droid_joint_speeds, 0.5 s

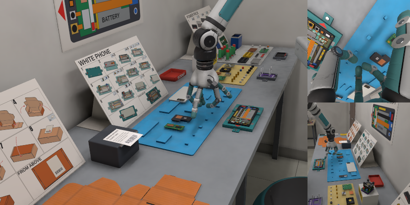R joints -24 36 106 0 37 59, 538 215 63, 1 0 -100, 82 -58 1, 16, tips 0 -18 132, 113 -37 129, 9 12 132, -9 12 132, -113 -37 129. Torso joints 705. Base. Camera 519 1361 576, 16 -90 -39, -99 -15 -6

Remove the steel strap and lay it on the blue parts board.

[-0.09, -0.16, 0.30, 0.00, -0.13, -1.32, 0.91, 0.000, 0.002, 0.004, 0.003, -0.002, -0.003, 0.003, 0.005, 0.005, -0.003, 0.005, 0.005, -0.003, 0.000, -0.003, 0.000, 0.000, 0.000, 0.000]
